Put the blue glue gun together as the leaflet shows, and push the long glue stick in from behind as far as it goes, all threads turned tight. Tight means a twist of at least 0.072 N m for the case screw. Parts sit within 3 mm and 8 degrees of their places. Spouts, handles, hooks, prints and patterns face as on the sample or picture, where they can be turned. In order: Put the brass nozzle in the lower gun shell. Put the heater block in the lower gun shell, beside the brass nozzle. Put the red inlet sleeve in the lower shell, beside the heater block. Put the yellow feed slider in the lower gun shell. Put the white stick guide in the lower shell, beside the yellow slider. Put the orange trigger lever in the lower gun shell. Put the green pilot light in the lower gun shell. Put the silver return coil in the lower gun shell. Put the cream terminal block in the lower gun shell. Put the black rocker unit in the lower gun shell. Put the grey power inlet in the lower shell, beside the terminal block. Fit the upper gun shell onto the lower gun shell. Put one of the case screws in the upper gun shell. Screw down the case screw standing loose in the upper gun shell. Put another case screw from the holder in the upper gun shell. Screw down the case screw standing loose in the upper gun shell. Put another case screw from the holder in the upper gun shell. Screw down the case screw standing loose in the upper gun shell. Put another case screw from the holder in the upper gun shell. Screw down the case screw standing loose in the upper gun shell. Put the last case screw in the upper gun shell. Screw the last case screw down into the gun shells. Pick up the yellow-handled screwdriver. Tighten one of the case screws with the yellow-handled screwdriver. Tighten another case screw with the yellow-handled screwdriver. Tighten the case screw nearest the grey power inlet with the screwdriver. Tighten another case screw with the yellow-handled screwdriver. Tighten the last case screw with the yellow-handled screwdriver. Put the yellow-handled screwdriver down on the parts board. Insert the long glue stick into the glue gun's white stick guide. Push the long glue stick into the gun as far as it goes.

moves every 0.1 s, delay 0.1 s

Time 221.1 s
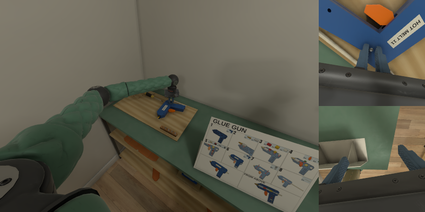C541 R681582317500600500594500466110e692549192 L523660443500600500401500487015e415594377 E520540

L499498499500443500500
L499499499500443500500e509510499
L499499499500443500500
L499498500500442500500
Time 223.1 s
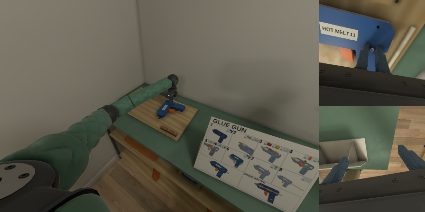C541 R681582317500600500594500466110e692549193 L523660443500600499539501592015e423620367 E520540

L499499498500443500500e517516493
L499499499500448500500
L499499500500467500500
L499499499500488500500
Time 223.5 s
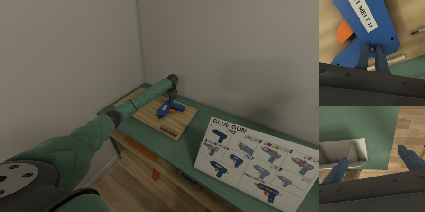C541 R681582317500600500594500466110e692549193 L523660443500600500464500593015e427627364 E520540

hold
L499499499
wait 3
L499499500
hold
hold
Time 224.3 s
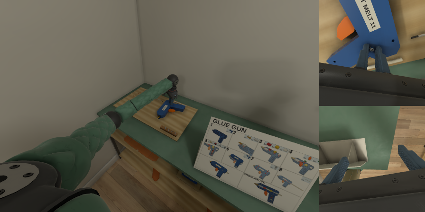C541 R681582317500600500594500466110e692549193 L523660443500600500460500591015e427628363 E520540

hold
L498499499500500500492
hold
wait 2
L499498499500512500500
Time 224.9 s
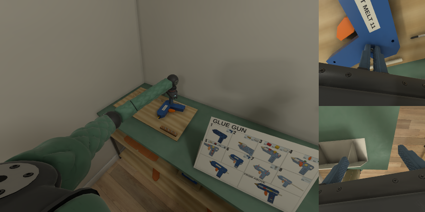C541 R681582317500600500594500466110e692549193 L523660443500600500460500591008e427628363 E520540

L499498499500534500497
L499498500500549500500e497482511
L499498500500555500500
L499499500500555500500
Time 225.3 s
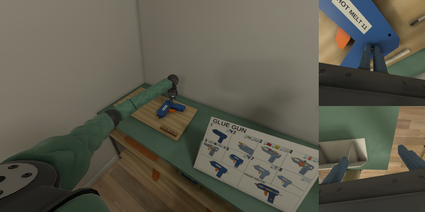C541 R681582317500600500594500466110e692549193 L523660443500600500501500600008e425624365 E520540

L499499500500556499500e498483509
L498499499500556499500
L498499499500555500500
L498499499500555500500
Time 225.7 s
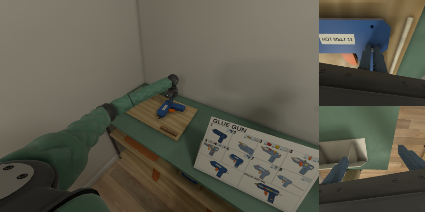C541 R681582317500600500594500466110e692549193 L523660443500600500574500567007e421617369 E520540

L499499500500555500500e503484508
L499499499500556500500
L499499499500556500500
L498499499500555500500
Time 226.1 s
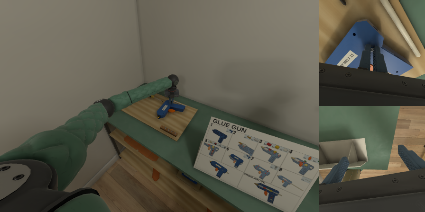C541 R681582317500600500594500466110e692549193 L523661443500600500600500492007e419611371 E520540

L498499500500555500500e504487507
L499499500500556500500
L499499499500556500500
L499499499500556500500
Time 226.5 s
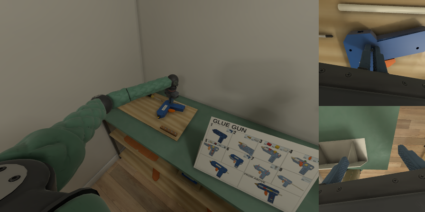C541 R681582317500600500594500466110e692549193 L523660443500600500562500422007e417605373 E520540

L499499499500555500500e505488505
L499499500500555500500
L499499500500556500500
L499499500500543500500
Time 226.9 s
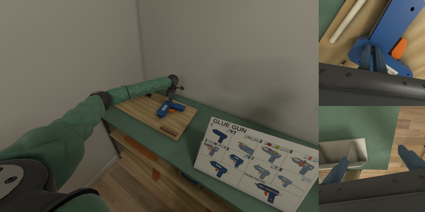C541 R681582317500600500594500466110e692549193 L523660443500600500485500401007e416600375 E520540

L499499500500522500500
L498499499
hold
hold
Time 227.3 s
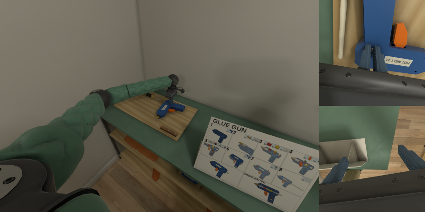C541 R681582317500600500594500466110e692549193 L523660443500600500448500415008e416599375 E520540

L499499499500506500500
L499499499500512500500
L499499499500510500500
hold
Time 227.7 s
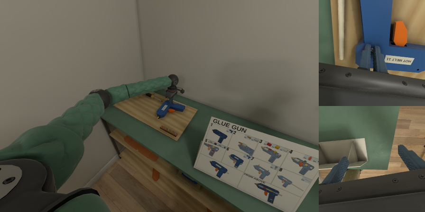C541 R681582317500600500594500466110e692549193 L523660443500600500441500419008e416598375 E520540

hold
L499499499500500500508
hold
hold
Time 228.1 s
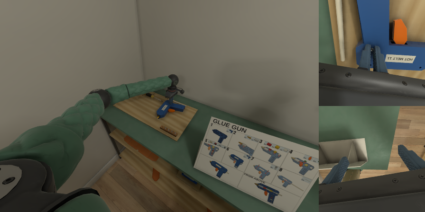C541 R681582317500600500594500466110e692549193 L523660443500600500438500422008e416598375 E520540

hold
L499498500500496500500
L499498500500479500500
L499498499501461500500e509506500
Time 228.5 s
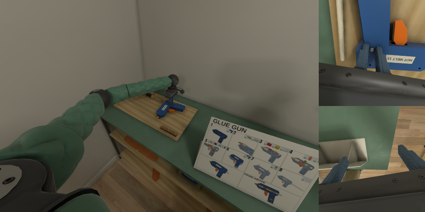C541 R681582317500600500594500466110e692549193 L523660443500600500442500418016e416598375 E520540

L499498499501451500500
L499497500500450499500
L499498499500449499500
L498499499500450500500e510509499
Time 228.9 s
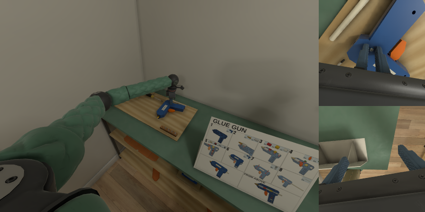C541 R681582317500600500594500466110e692549193 L523660443500600500509500400016e416601374 E520540

L498499499500449500500
L499498500500453500500
L499499499500470500500
L499499499500488500500
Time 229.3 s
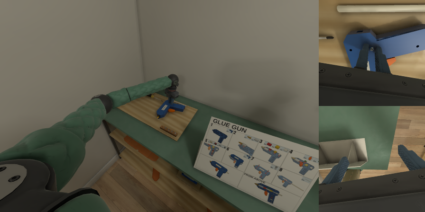C541 R681582317500600500594500466110e692549193 L523660443500600500571500430016e417605373 E520540

hold
hold
L499489499
L499480496500500500500
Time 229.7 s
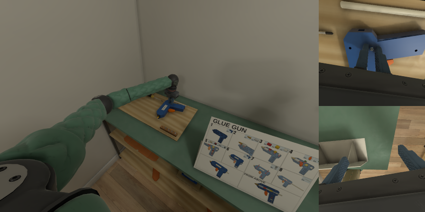C541 R681582317500600500594500466110e692549193 L523660443500600500574500433016e417606373 E520540

L496480487500495500500
L493488475500489500500
L491495467500484500500e486506494
L491498464500483499500
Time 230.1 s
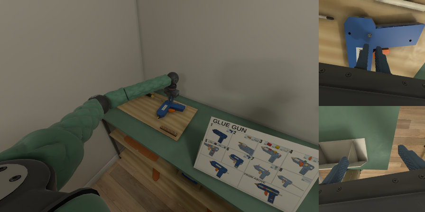C541 R681582317500600500594500466110e692549193 L521653436499600500581501442016e413605372 E520540

L491499464500483500500
L491500462499482500503
L491499463499482500500
L491500464500483500500
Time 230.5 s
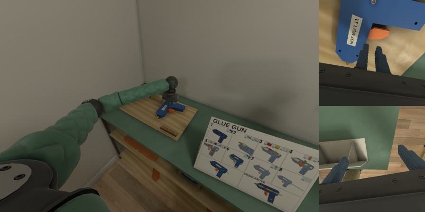C541 R681582317500600500594500466110e692549193 L518654420500600500594500465016e405609368 E520540

L491500462500482500500
L490500463499482500500
L490499462499482500500e489509491
L491499463500483500500
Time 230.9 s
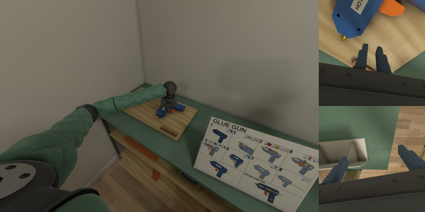C541 R681582317500600500594500466110e692549193 L515654405500600500600500491019e398614363 E520540

L491500463500483500500
L491500462499483500500
L491500464499483500500
L491500467500484500500
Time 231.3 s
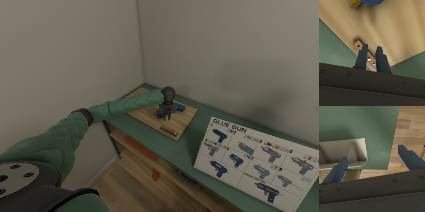C541 R681582318500600500594500466110e692549193 L512654389500600500599500516019e392618359 E520540

L493501477500489500500
L496502486500494500500
hold
hold
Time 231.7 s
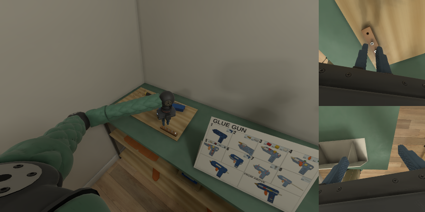C540 R681582318500600500594500466110e692549193 L510655381499600500595500530019e388622355 E520540

L499499499
hold
hold
hold
L499505500500499499500
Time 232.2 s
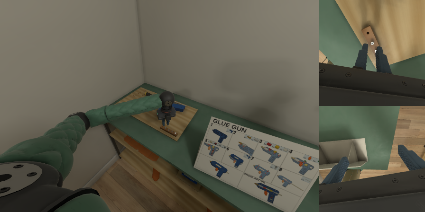C541 R681582318500600500594500466110e692549193 L510655381499600500595501530019e388622355 E520540

L499512500500499499497
L499516500
L499515499e503504499
L499512499
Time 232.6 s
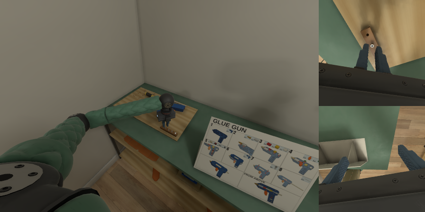C540 R681582318500600500594500466110e692549193 L510660381500600500595500531016e388623353 E520540

L499508500
L499503500
hold
hold
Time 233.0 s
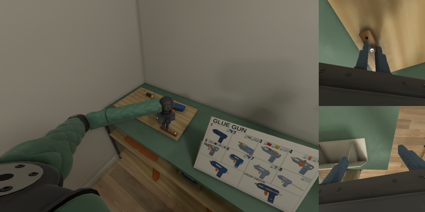C541 R681582318500600500594500466110e692549193 L510664381500600500595500531016e388624353 E520540

L499499499500500500491
hold
hold
hold
hold
